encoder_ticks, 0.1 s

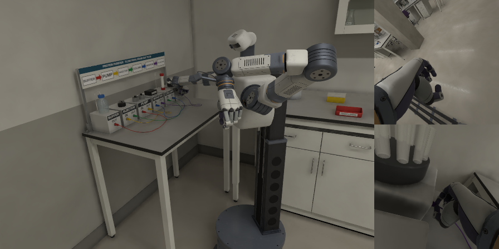R joints 45 82 -52 42 -139 78 -70, 281 -920 962, 3 -31 -95, -75 -64 18, 0, tips 16 39 107, 19 54 109, 7 45 63, -10 43 57, -22 42 51. L joints 27 129 -3 135 -80 100 -58, 299 441 1193, 9 -1 -100, 0 -100 1, 13, tips 17 -27 107, 18 -67 108, 7 -44 74, -10 -40 66, -21 -39 60. Torso joints 705. Base. Camera 536 1262 1546, -12 -92 -37, -99 15 -6
2566,2978,1453,2525,464,2939,1255,0,16,39,107,19,54,109,7,45,63,-10,43,57,-22,42,51,2354,3519,2010,3579,1142,3183,1387,13,17,-27,107,18,-67,108,7,-44,74,-10,-40,66,-21,-39,60,705,0,0,2048

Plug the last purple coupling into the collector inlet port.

2513,3023,1443,2576,523,2867,1215,0,21,58,94,24,34,94,7,45,63,-10,43,57,-22,42,51,2339,3521,2022,3576,1145,3182,1392,14,17,-26,107,18,-67,108,7,-44,74,-10,-40,66,-21,-39,60,705,0,0,2048
